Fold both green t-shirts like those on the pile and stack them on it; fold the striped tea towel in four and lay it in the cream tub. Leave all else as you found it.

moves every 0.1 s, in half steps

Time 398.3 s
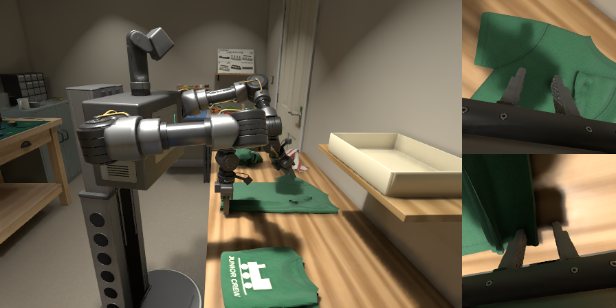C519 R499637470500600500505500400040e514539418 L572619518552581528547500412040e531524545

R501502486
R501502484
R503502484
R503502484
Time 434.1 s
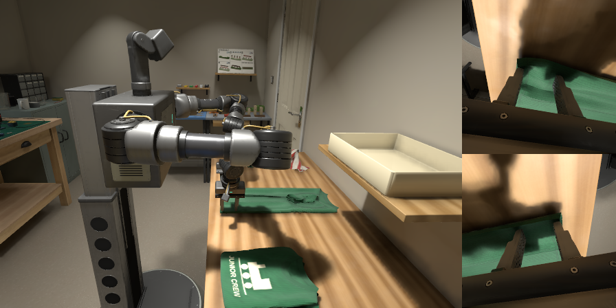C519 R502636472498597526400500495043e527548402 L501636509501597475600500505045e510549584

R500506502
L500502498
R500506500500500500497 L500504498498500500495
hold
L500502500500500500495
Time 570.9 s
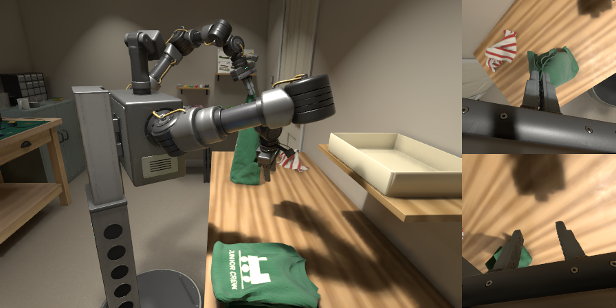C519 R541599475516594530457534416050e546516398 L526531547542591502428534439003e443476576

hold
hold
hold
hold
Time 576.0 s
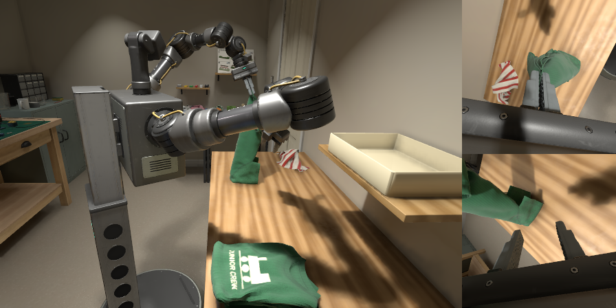C519 R541576496498579561570545444050e543517391 L526531546537591479407535486003e441479584

R501474526515466483500 L500500500500518500500
R501472526517468483500 L498500498500520500500
R501472526519470483500 L498498498500520500500
R501474526519470483500 L498498498500520500500
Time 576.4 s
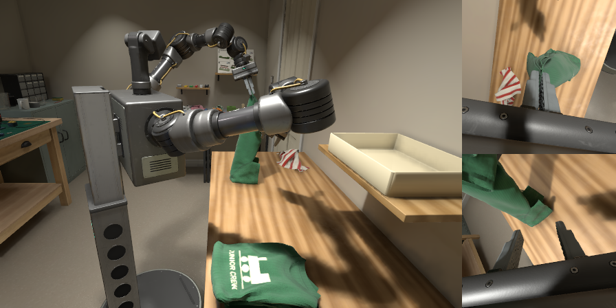C519 R542571501493573568585540465050e544519391 L526531546534591475406535497003e441479584

R499474526519468483500 L500500500500518500500
R501474526519468483500 L498500500500518500500
R500474528517468485500 L500500500500518500500
R500474528517468485500 L498498500500520500500
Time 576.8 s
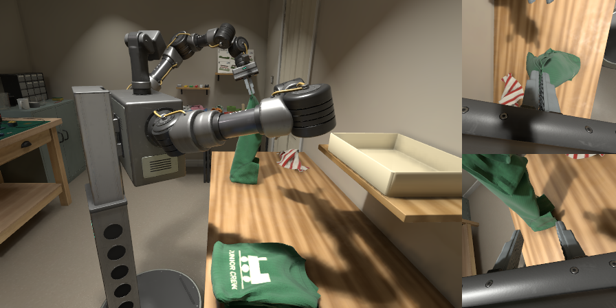C519 R542567505487567573593534485050e545521391 L526531546531591472407535507003e442480584

R498474528517468483500e505500512 L498498500500520500500
R501474526519468483500e505502512 L498498500500520500500
R501474526519470483500e505500514 L498500500500518500500
R501476526519470485500 L500500500500518500500
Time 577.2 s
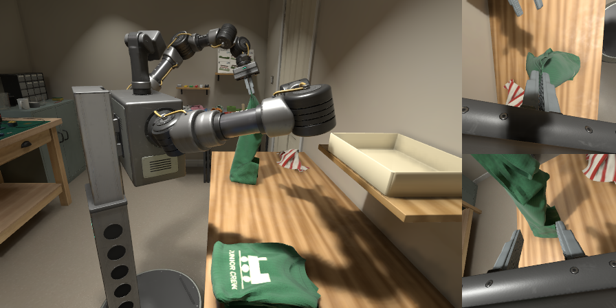C519 R542561511477559577597523511050e546521394 L525531546527591467408535520003e442480583

R500476528519468483500 L500500500500520500500
R500474528519468483500 L500500500500520500500
R500476528517468483500 L498500500500520500500
R501476526517468485500 L498500500500518500500
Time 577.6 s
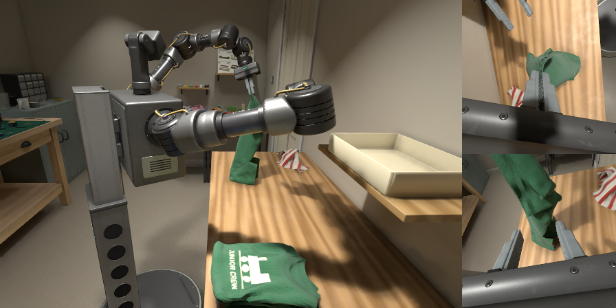C519 R542557516467553578594510533050e548521398 L526531546523591464412535532003e444480581

R501476526517470485500 L498498500500518500500
R501484518513480491500
L500500500500506500500
hold
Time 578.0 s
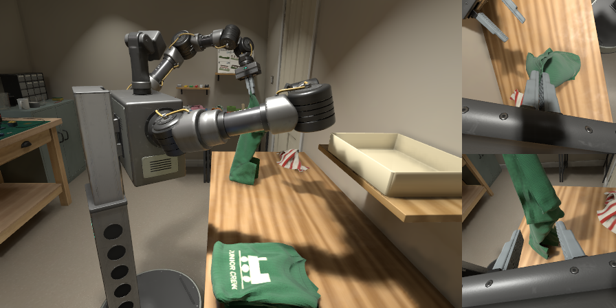C519 R542553519459550577588500547050e549521403 L525531546520590462415535539003e444479580

hold
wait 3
L500500502
hold
hold
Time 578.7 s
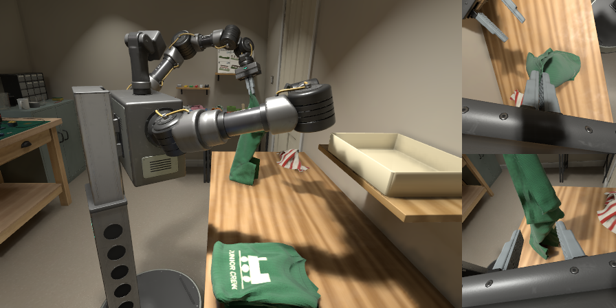C519 R542553519460550577589500547050e549521403 L525531546520590462415535539003e444480580

hold
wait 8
R491502510506510492497
R487504519513518487500
R483504525519524481500
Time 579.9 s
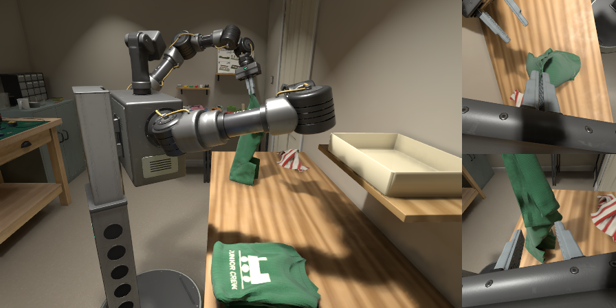C519 R541554521465548580591495542047e549522401 L526531546520590462415535539003e444480580

R485502525521524481496
R487504525519524481500
R490504528519524483500
R496504528519524485500e504504508
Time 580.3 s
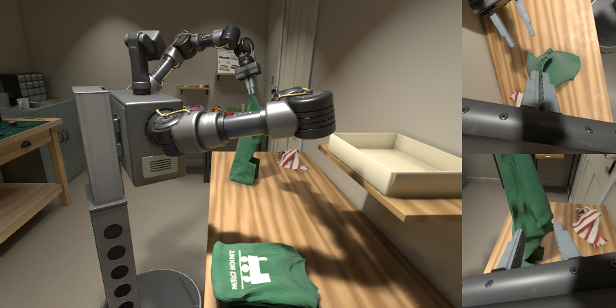C519 R539555527486539591595478524043e549525400 L525531546520590462415535539003e444479580

R498504528517520487500e507510514
R498506528511514491500e509506523
R498508530
R498510532
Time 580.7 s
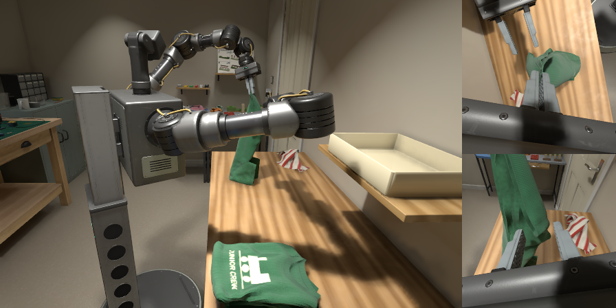C519 R538556532496534594595472514043e551526404 L525531546520591462415535539003e444479580

R498512532
R498512532
R498512530
R499508520
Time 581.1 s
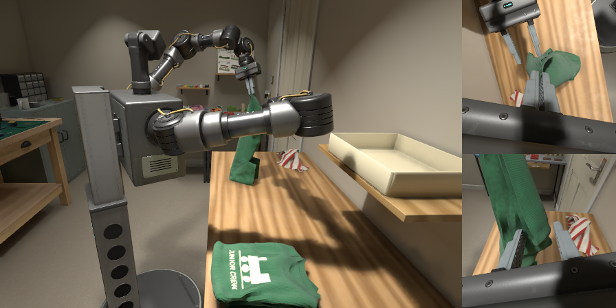C519 R538558538496534594595472515043e552527410 L525531546520590462415535539003e444479580

hold
hold
hold
hold
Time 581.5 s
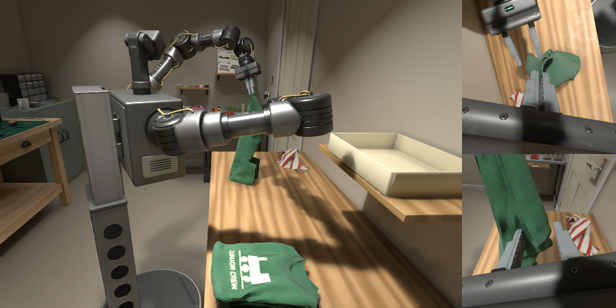C519 R538558538496534594595472515043e553527411 L525531546520590462415535539003e444479580

hold
hold
hold
hold
R500500500500500500488
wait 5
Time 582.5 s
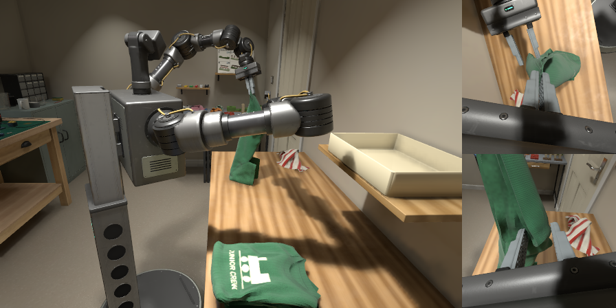C519 R538559538496534594595472515036e553527411 L525531546520590462415535539003e444479580

R498498500500500500490
hold
R498498500500500500490
R500500500
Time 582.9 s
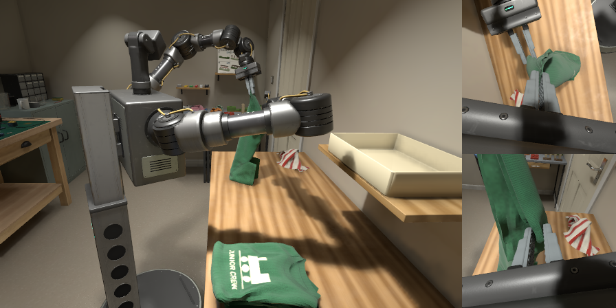C519 R538558538496534594595472515011e553527411 L525531546520590462415535539003e444479580

R500500500500500500497
hold
hold
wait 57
R499480482490504507500
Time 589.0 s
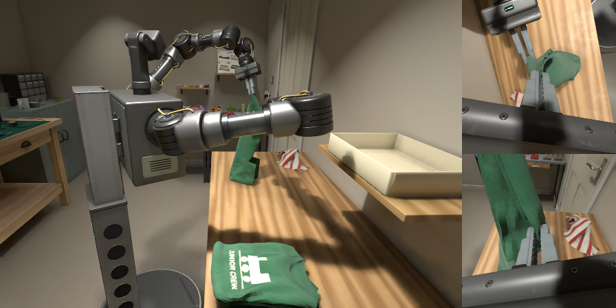C519 R538558538496534594595472515007e553527411 L525531546520590462415535539003e444479580

R498460462479508517500
R497442450473510521500
R493442450471512522500
R492442456469512518500e463414488
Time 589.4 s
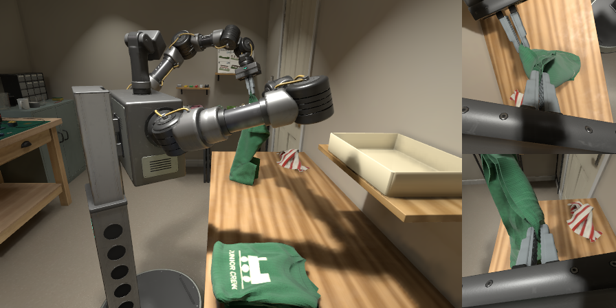C519 R538550530496547588598485512007e548515407 L525531546520590462415535539003e444479580

R492442460465512514500
R488442461463512510500
R482440463463512508495
R478438465463512508500
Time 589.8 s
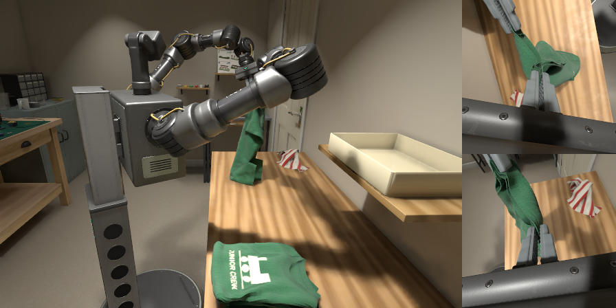C519 R536539523498565576600496506006e541499407 L526531546520590462415535539003e444480580

R480440469466510506500
R485460479476508505500
R492482492
L500500500
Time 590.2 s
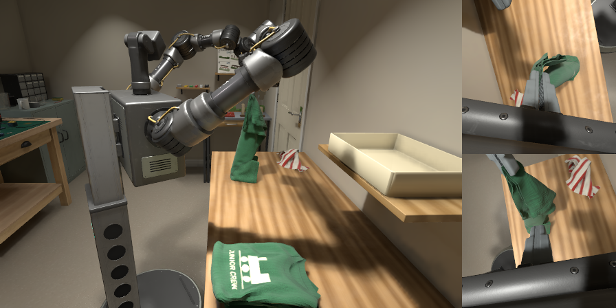C519 R532531519500577564600500501000e534489411 L525531546520590462415535539003e444480580

hold
hold
hold
hold
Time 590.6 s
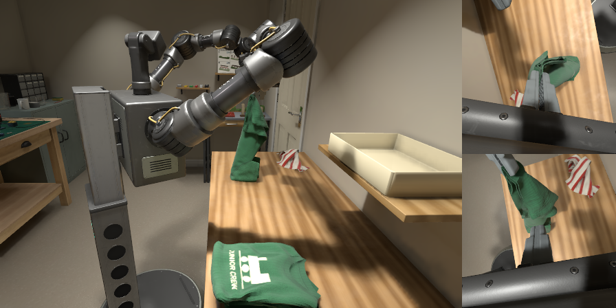C519 R533531518499577564600500501000e534489411 L526531546520591462415535539003e444480580

hold
hold
R500500498
hold
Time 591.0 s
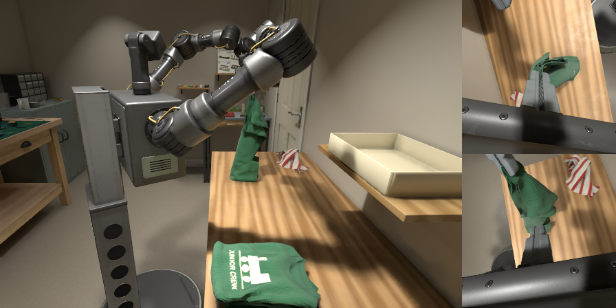C519 R533531519499577564600500501000e534489411 L525531546520590462415535539003e444480580

hold
hold
hold
hold
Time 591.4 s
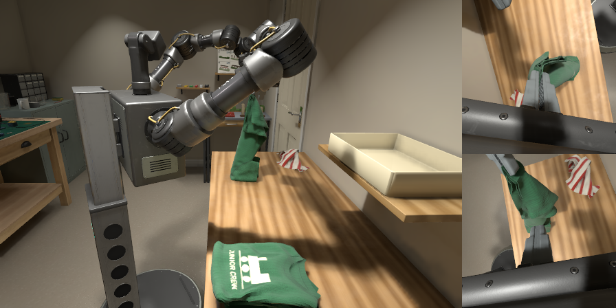C519 R533531518499577564600500501000e534489411 L525531546520590462415535539003e444480580

hold
hold
hold
hold
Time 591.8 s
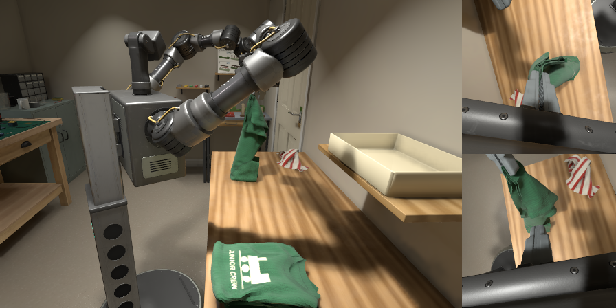C519 R533531518499577564600500501000e534489411 L525531546520590462415535539003e444480580

hold
hold
hold
hold
